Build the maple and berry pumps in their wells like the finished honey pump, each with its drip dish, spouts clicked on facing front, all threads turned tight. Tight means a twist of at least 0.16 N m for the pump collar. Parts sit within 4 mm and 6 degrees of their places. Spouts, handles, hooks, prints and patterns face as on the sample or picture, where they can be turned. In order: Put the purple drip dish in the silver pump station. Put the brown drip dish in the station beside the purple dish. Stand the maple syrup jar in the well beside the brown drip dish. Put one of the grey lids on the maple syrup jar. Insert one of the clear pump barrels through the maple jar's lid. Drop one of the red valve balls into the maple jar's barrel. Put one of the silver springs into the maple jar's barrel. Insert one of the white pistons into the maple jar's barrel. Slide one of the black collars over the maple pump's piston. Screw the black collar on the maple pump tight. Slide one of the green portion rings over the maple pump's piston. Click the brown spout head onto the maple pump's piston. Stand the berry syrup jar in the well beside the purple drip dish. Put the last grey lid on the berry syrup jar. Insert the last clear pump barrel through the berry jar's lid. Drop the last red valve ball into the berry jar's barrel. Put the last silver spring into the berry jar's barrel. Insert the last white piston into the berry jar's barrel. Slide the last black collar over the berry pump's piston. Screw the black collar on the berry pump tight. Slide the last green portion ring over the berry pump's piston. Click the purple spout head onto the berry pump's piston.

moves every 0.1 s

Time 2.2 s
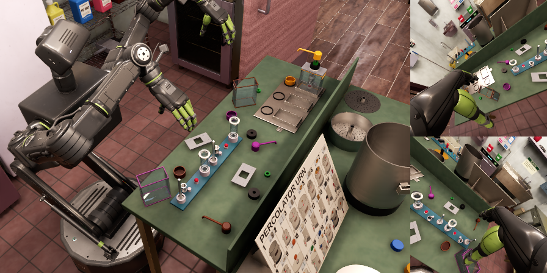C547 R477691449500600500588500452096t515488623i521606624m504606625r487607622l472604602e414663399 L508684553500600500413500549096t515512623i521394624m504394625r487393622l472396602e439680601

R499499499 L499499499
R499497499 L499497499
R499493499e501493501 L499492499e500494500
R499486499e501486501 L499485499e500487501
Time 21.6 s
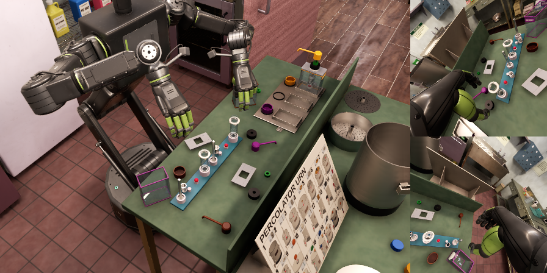C547 R479685431500600500559500419050t515514624i521579625m504580625r488580622l473582609e391652431 L529722503502600499476501597062t515491625i524415625m507414626r490460565l478461559e538705595

R476519456499505500500 L457499463499494500500
R477518457499505500500 L458498463499494500500
R478518458500504500500 L459498464500494501500
R478518459500504500500 L459499464500494501500
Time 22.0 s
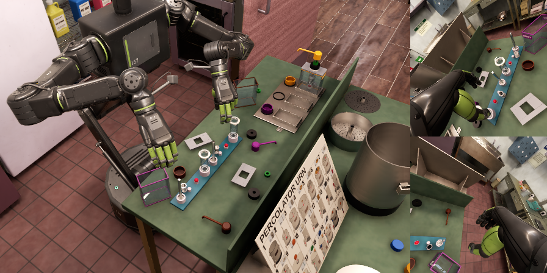C547 R470693414500600500553500415050t515514624i521579625m504580625r488580622l473582609e380660430 L513722488502600499468502595062t515491625i524415625m507414626r490460565l478461559e535707570

R479517460499505500500 L459499464500494500500
R481515464499504500500 L458499465500495500500e480490450
R485512471500503499500 L458498465499495500500e480482453
R489508480500502499500 L460500465499494500500e474487455
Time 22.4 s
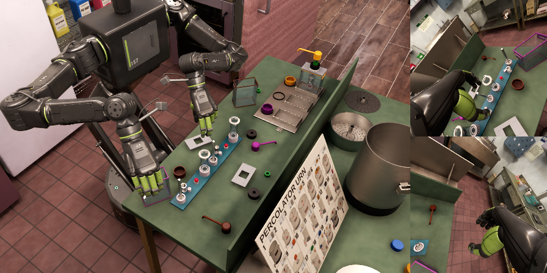C547 R460701395500600500548500412050t515514624i521579625m504580625r488580622l473582609e374664431 L493722469501600499459501591062t515491625i524415625m507414626r490460565l478461559e526704548

R493505488499502500500 L460503465500494501500e468492457
R496502495 L463512468500495501500e472488465
R499499499 L468526473499496500500e480483474
L478539482499497500500e489485484
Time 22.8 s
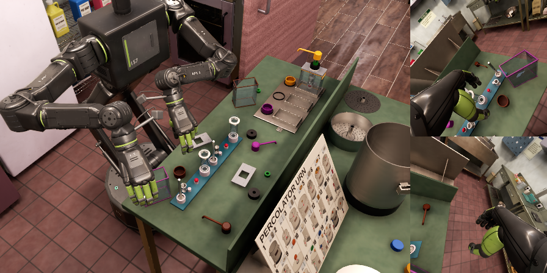C547 R458703391500600500546500411050t515514624i521579625m504580625r488580622l473582609e373665431 L476728454501600500452501588062t515491625i524415625m507414626r490460565l478461559e515698532

L491547493e496498496
L500546500e498512503
L502540502e497518505
L500530502e496516504
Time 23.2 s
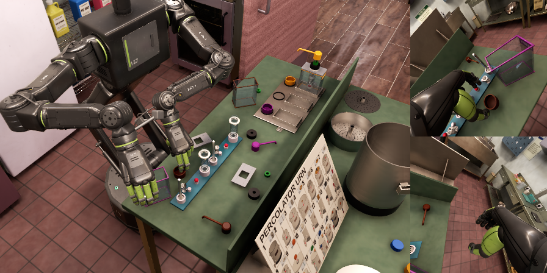C547 R458703391500600500546500411050t515514624i521579625m504580625r488580622l473582609e373665431 L474747452501600500451501587062t515491625i524415625m507414626r490460566l478461559e513701532

L499518502e496510502
L500509502e498505501
hold
L500499501
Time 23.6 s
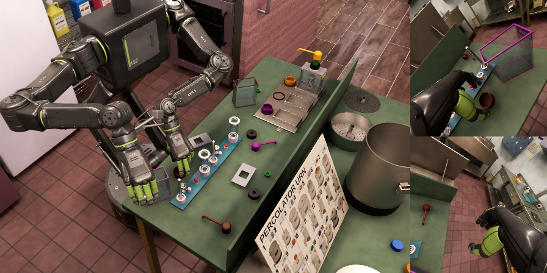C547 R458703391500600500546500411050t515514624i521579625m504580625r488580622l473582609e373665431 L474753452501600500451501587062t515491625i524415625m507414626r490460566l478461559e513704533

hold
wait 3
R500498503 L501499502
R500497503
L500499502
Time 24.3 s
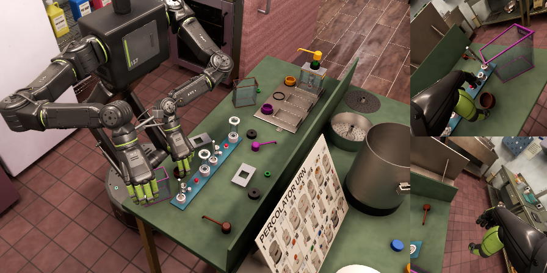C547 R458703391500600500546500411050t515514624i521579625m504580625r488580622l473582609e373665431 L475753452501600499451501587062t515491625i524415625m507414626r490460566l478461559e513704533

R500498502
hold
Lt500496500i499504500m499504500
L500504502i499502500m499502499l501500500
L501510503500499500500t500497500i500503500m500504500
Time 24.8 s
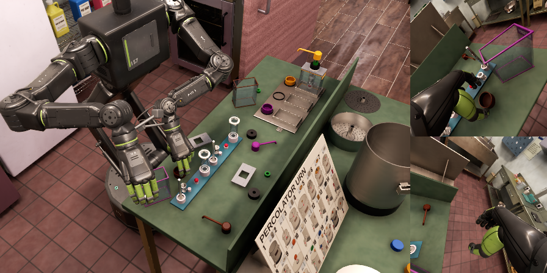C547 R458702391500600500546500411050t515514624i521579625m504580625r488580622l473582609e373665431 L474754452501600499451501587057t515489625i524417625m506417625r490460566l478461559e513704533

L501513503t500497500m500502500
L500514503t500499500i500502500
L500513502i500501500
L501510501t500501500
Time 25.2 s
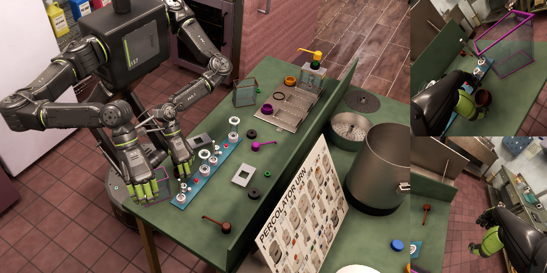C547 R458702391500600500546500411050t515514624i521579625m504580625r488580622l473582609e373665431 L475760453501600500450501587054t515487625i524418625m506419625r490460566l479461559e512707534

L500505501
hold
hold
Lt500495500i500505500m500505500
hold
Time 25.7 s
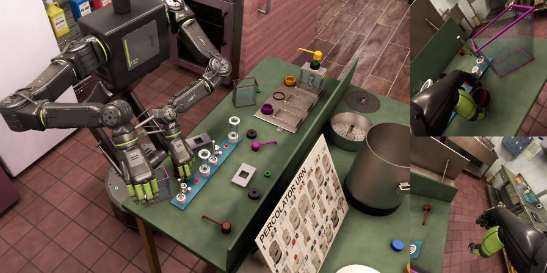C547 R458702391500600500546500411050t515514624i521579625m504580625r488580622l473582609e373665431 L475762453501600500450501587053t515487625i524419625m506420626r490460566l479461559e511708535

Li500505500m500505500
Lt500496500i500505500m500505500
Lt500496500i500505500m500505500
Lt500496500i500505500m500505500
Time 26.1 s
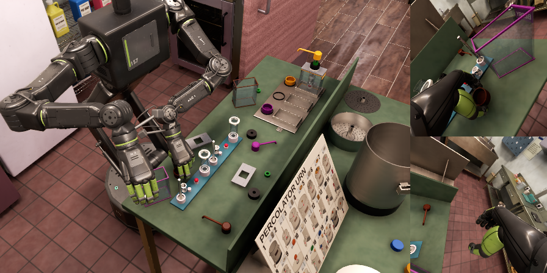C547 R458702391500600500546500411050t515514624i521579625m504580625r488580622l473582609e373665431 L475762453501600500450501587042t515482625i524426626m506426626r490460566l479461559e511708535

Lt500499500i500501500m500501500
Lt500494499i500502499m500502499
Lt500489498i499504499m500504498r500500497l500500497
hold
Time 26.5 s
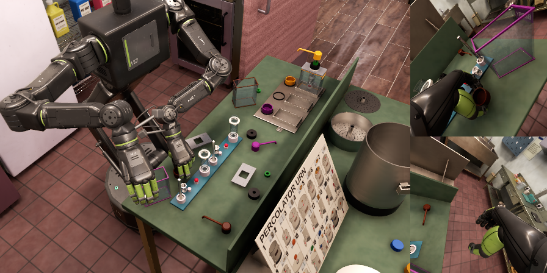C547 R458702391500600500546500411050t515514624i521579625m504580625r488580622l473582609e373665431 L475762453501600500450501587040t515481624i524427625m506427625r490460564l479461558e511708535

Lt501489498i499506499m500506498r500500497
Lr500500497l501499498
Lm500506499l501499498
Lr500500497l501499498
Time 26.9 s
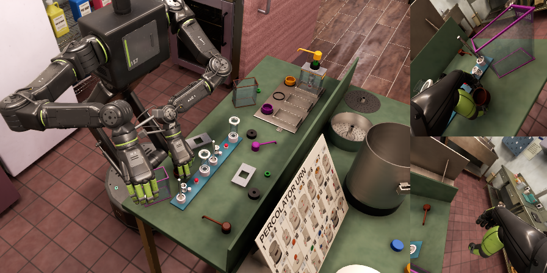C547 R458702391500600500546500411050t515514624i521579625m504580625r488580622l473582609e373665431 L475762453501600500450501587039t515481624i524427625m506427625r490460561l479460555e511708535

Lr500500497l500500498
L500498502
L500493502r500499498l500500498
L500485501
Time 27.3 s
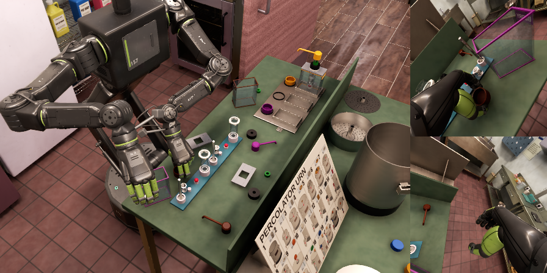C547 R458702391500600500546500411050t515514624i521579625m504580625r488580622l473582609e373665431 L475760453501600499450501587039t515481624i524427625m506427625r490460558l479460553e512708535

L500471501e504485495
L500459501t500490498r499499499l500499499e506478493
L500450501e505475492
L500445501e506467491
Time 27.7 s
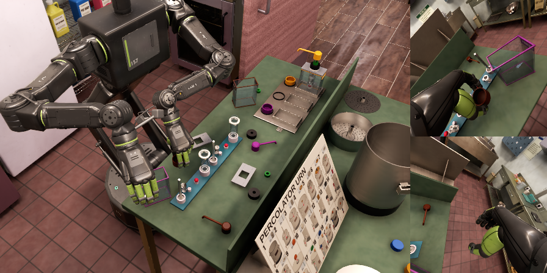C547 R458702391500600500546500411050t515514624i521579625m504580625r488580622l473582609e373665431 L475741453501600499450501587039t515481624i524427625m506427625r490459557l478459552e514700532

L501444502500499500500r500499499e508452491
L504446505500498500500e509448495
L516456516500495500500e516451506
Re500499500 L529470529500490500500e525468518
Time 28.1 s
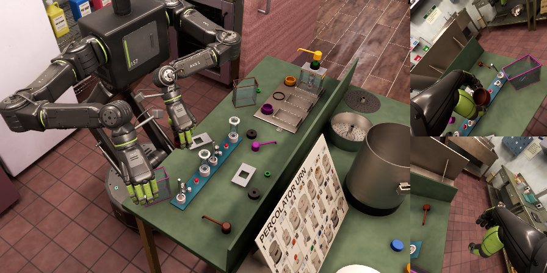C547 R458703391500600500546500411050t515514624i521579625m504580625r488580622l473582609e373665431 L479721457501600499445502584039t515481624i524427625m506428625r490458556l478459551e519679532

L537484538500487500500e527486527
L539493540500487500500
L539502541501487500500
L539501540501486500500
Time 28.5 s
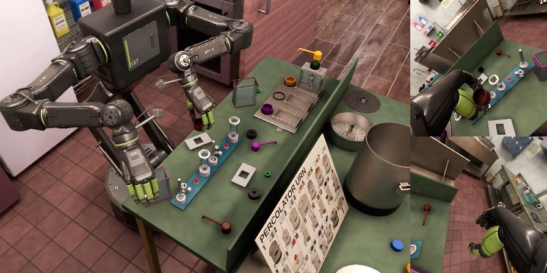C547 R459702391500600500546500411050t515514624i521579625m504580625r488580622l473582609e373665431 L496719474501600499430502571039t515481624i524427625m506428625r490458556l478459551e531676545

L539502540501486500500e522503537
L539502541500486500500e520500539
L540502540500486500500
L539502540501486500500
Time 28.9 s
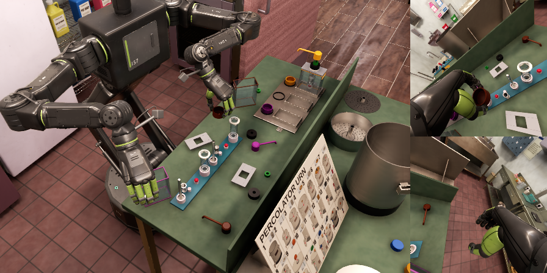C547 R458703391500600500546500411050t515514624i521579625m504580625r488580622l473582609e373665431 L513720492501600499416501554039t515481624i524427625m506428625r490458556l478459551e540677563

L539500540501486500500
L539502540500487500500
L539502540500486500500e507500545
L539502541501486500500e504496544
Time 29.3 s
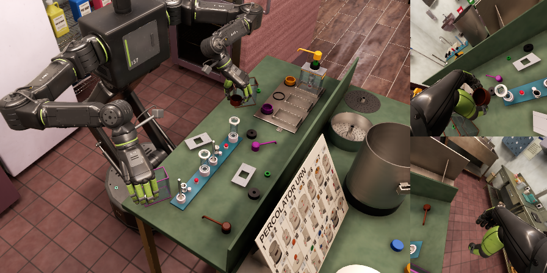C547 R459702391500600500546500411050t515514624i521579625m504580625r488580622l473582609e373664431 L530721509501600499407501536039t515481624i524427625m506428625r490458556l478459551e544678583

L539501540501487500500
L539502540500487500500
L539501540500486500500
L539501540500486499500
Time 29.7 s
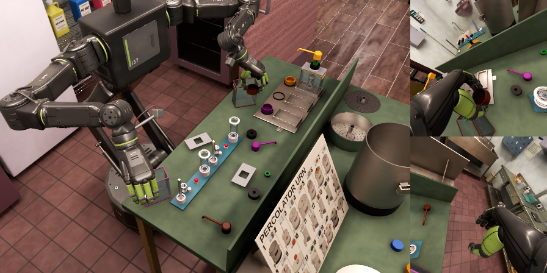C547 R458702391500600500546500411050t515514624i521579625m504580625r488580622l473582609e373664431 L547722526501600500401501516039t515481624i524427625m506428625r490458556l478459551e544678602

L539501540500486499500
L539501540500486500500e491495535
L539501539500487500500
L538501539500487499500
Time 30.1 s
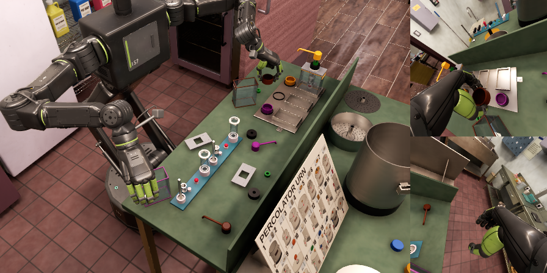C547 R458703391500600500546500411050t515514624i521579625m504580625r488580622l473582609e373665431 L563723541501600499400501498039t515481624i524427625m506428625r490458556l478459551e540677618

L538504540501486499500
L537509538500487500500
L533521533500489500500
L525533527500491499500
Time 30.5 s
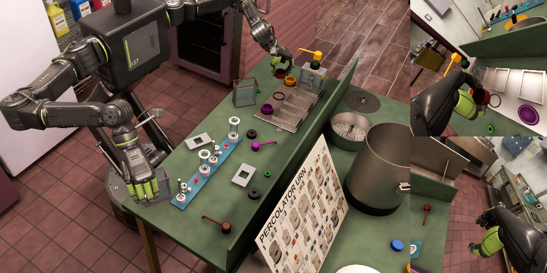C547 R459702392500600500546500411050t515514624i521579625m504580625r488580622l473582609e373665431 L579728557500600500402500479039t515481624i524427625m506428625r490458556l478459551e535678627

L514543516500494499500
L505548506
L500544500
L498535500
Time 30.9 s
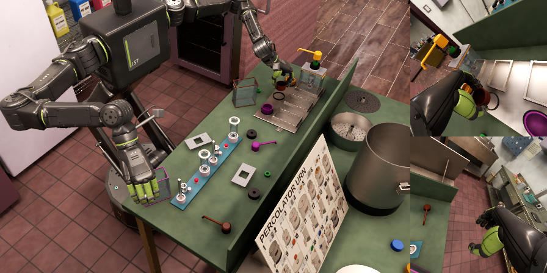C547 R459702391500600500546500411050t515514624i521579625m504580625r488580622l473582609e373665431 L583750561501600500404501473039t515481624i524427625m506428625r490458556l478459551e535683627

L498524500
L499514500
L499506500
hold
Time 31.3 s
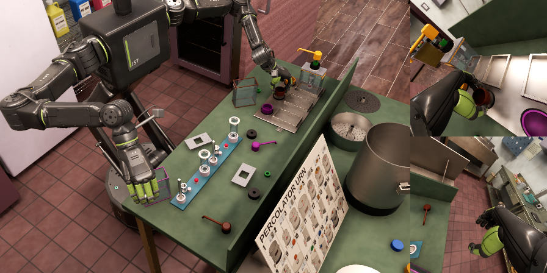C547 R459702392500600500546500411050t515514624i521579625m504580625r488580622l473582609e373665431 L583755561501600500404501474039t515481624i524427625m506428625r490458556l478459551e535686626

hold
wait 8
L499500500
L499501500501501500500
L499503501
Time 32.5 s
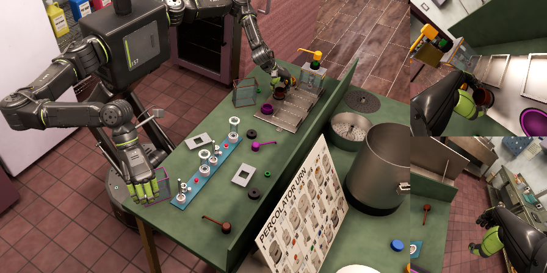C547 R459702392500600500546500411050t515514624i521579625m504580625r488580622l473582609e373665431 L582756561501600500403501474039t515481624i524427625m506428625r490458556l478459551e536686625

L500504501501501500500
L500505501
L499504500500501500500
L499504500500501500500
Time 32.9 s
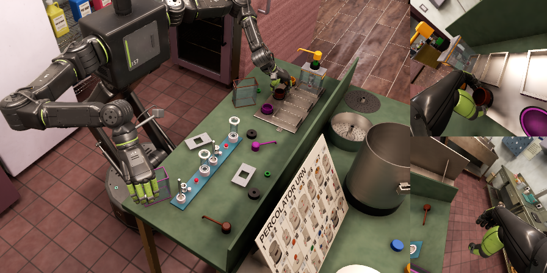C547 R459702391500600500546500411050t515514624i521579625m504580625r488580622l473582609e373665431 L583758561501600501403501475039t515481624i524427625m506428625r490458556l478459551e536687625

L499504501
L500502501t500495499i500503499m500503499
L500500501t500501500i500501500m500501500
Lt500502500i500498500m500498500
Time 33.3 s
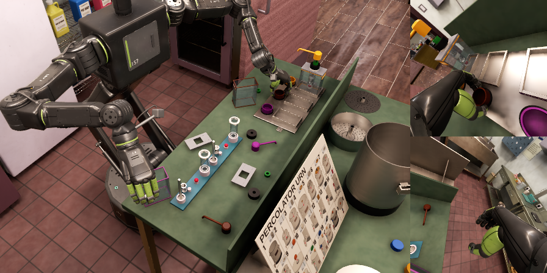C547 R459702392500600500546500411050t515514624i521579625m504580625r488580622l473582609e373665431 L583760561501600501403501476040t515482624i524427625m506428625r490458556l478459551e536687625

Lt500504500i500495500m500495500
Lt500507500i500491500m500489500r500501502l500501502
Lt500506500m500491500l500501504
Lt500503500m500495500r500501506l500501503
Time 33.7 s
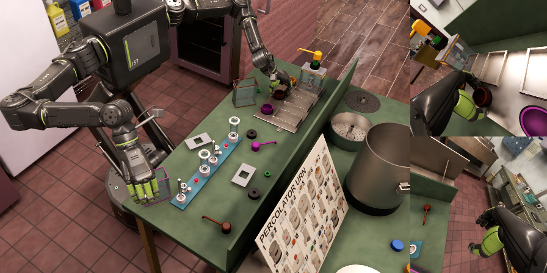C547 R459702391500600500546500411050t515514624i521579625m504580625r488580622l473582609e373665431 L583760561501600501403501476053t515488624i524421625m506420626r490459557l478459552e536687625

Lr500501504l501501505
hold
Lr500500502l501501504
Lr500500502l500500502
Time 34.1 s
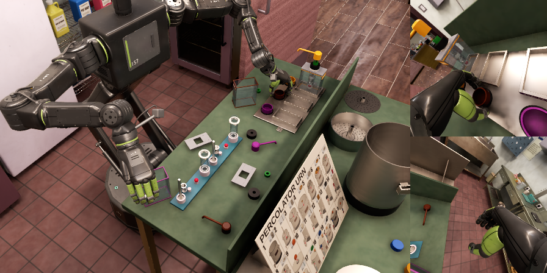C547 R459702391500600500546500411050t515514624i521579625m504580625r488580622l473582609e373665431 L583760561501600501403501476057t515489624i524418625m506417625r490460562l479461558e536687625

Lr500500502
Lr500500502l500500501
L499496500r500500502
L499490500
L500478500e500490502
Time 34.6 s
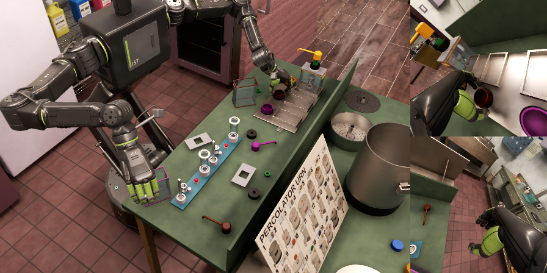C547 R459702391500600500546500411050t515514624i521579625m504580625r488580622l473582609e373665431 L583757561501600501403501476057t515489624i524418625m506417625r490460566l479461560e536687625

L500466501
L498456500
L496450500
L486453498t500511500i500488500m500489500
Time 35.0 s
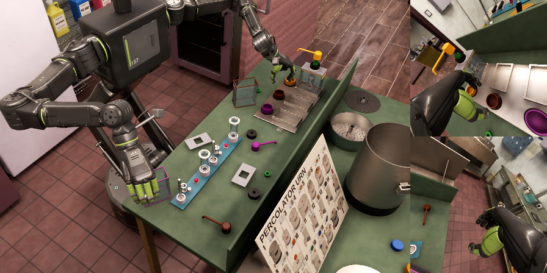C547 R459702392500600500546500411050t515514624i521579625m504580625r488580622l473582609e373664431 L581737561501600501403502476057t515489624i524418625m506417625r490460566l479461560e535681628

L469463494500501500500t500523499i500480500m500477500
L456476492i500481500
L449486491m500487499
L448492490500501500500i500495499
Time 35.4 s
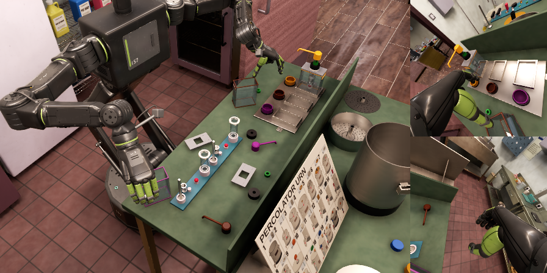C547 R459702392500600500546500411050t515514624i521579625m504580625r488580622l473582609e373664431 L562728557502600501403502477096t515512623i524396625m506394625r490460566l479461560e535679629

L449497491e507498488
L454501492499501501500e507499487
L462504493e507504486
L473507496
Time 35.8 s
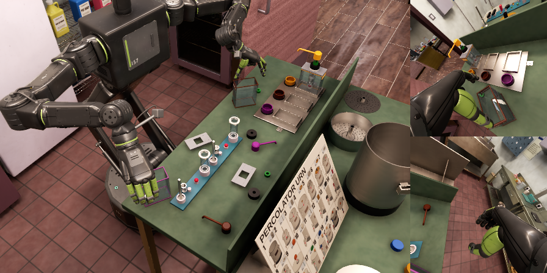C547 R458702391500600500546500411050t515514624i521579625m504580625r488580622l473582609e373665431 L546728554502600500402502478096t515512623i524394624m506394625r490460566l479461560e537680623

L485508498
L494506500
L498503501
hold
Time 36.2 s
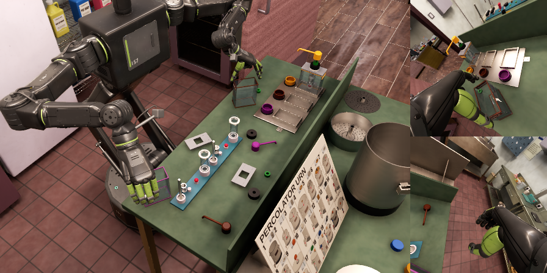C547 R459702391500600500546500411050t515514624i521579625m504580625r488580622l473582609e373665431 L542731553502600500402502478096t515512623i524394624m506394625r490460566l479461560e538681621

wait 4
L500500501
hold
hold
hold
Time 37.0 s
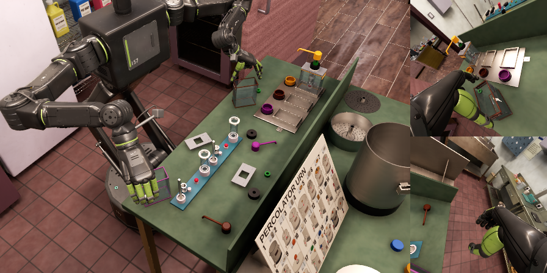C547 R459702391500600500546500411050t515514624i521579625m504580625r488580622l473582609e373665431 L542732554501600500402501478096t515512623i524394624m506394625r490460566l479461560e538681621

L500505501
L500510501
L500513501
L499514501500501500500
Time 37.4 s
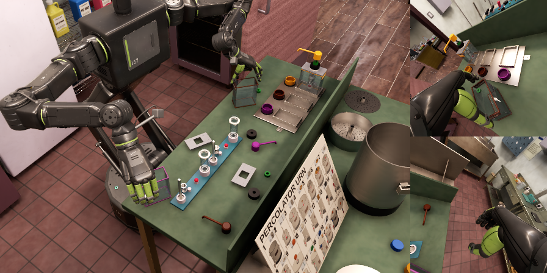C547 R459702391500600500546500411050t515514624i521579625m504580625r488580622l473582609e373665431 L542735554501600501402501478096t515512623i524394624m506394625r490460566l479461560e538683621

L499512501
L500509501
L500505501
L499502501
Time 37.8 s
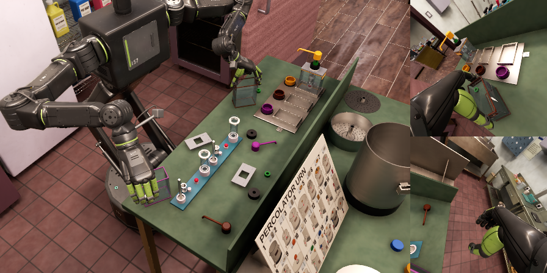C547 R458702391500600500546500411050t515514624i521579625m504580625r488580622l473582609e373665431 L542740554502600501402502479096t515513623i524393624m506394625r490460566l479461560e538684621

hold
Lm500506500
hold
Lm500506500
Lm500506500
Lm500501500
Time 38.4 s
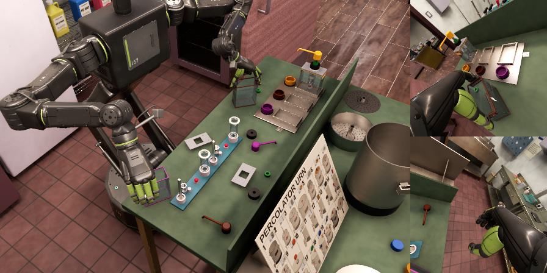C547 R459702391500600500546500411050t515514624i521579625m504580625r488580622l473582609e373665431 L542740554502600500402502479096t515514622i524393624m506400625r490460566l479461560e538684621

Lt500493502i500504501m500502500l500500499
Lt500489503i499506502m500504501r500500497l500500497
Lt500487503i499506502m500506501l501500497
Lt500489503m500507501r500500497
Lt500487503i500510503m500511500r500500497l501499498
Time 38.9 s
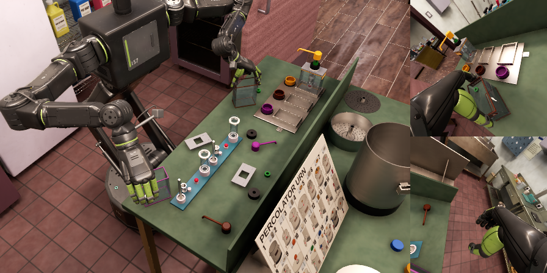C547 R458702391500600500546500411050t515514624i521579625m504580625r488580622l473582609e373665431 L542740554502600501402502479096t515511623i524394624m506400625r490460563l479461557e538684621

Lm500510500l501499498
Li500509503r500500497l500500498
Lr500500497l500500498
L499499501
L499494501r500499497l500499498
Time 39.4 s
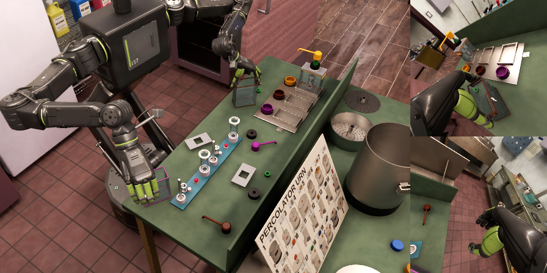C547 R459702391500600500546500411050t515514624i521579625m504580625r488580622l473582609e373665431 L542740554502600501402502479096t515512623i524395625m506401625r490460559l479460554e538684621

L501487500
L512476499500504500500
L524470498500509500500i499507502m500507500r499499499l500499498
L537476497499515500500
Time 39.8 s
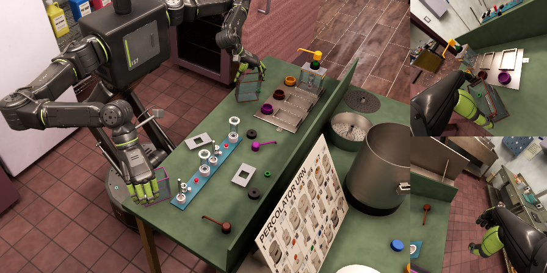C547 R459702391500600500546500411050t515514624i521579625m504580625r488580622l473582609e373665431 L548731553501600501401501486096t515512623i524396625m506402625r490459557l478459552e537681624

L547485496499519500500
L553492496500521500500t500485504r500498499
L555495496500522499500
L554497496499522499500
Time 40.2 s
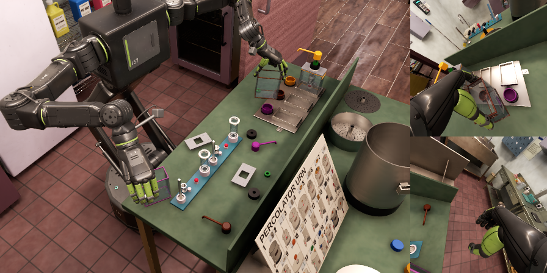C547 R459702392500600500546500411050t515514624i521579625m504580625r488580622l473582609e373665431 L570727551501600501401500516096t514513622i524396625m506402625r490457556l478458551e533678631

L553498495499521499500e501496499
L552499495499520499500
L549500495499520499500
L541504497500517499500i500506501
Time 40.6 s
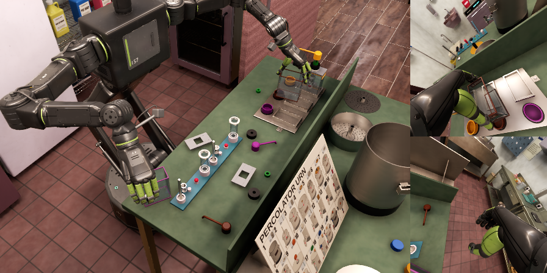C547 R459702392500600500546500411050t515514624i521579625m504580625r488580622l473582609e373664431 L592727549500600500411500546096t514514622i524396625m506402625r490457556l478458551e535677629

L532507498500512499500
L519509499500507499500
L508507499499504499500
L501503499
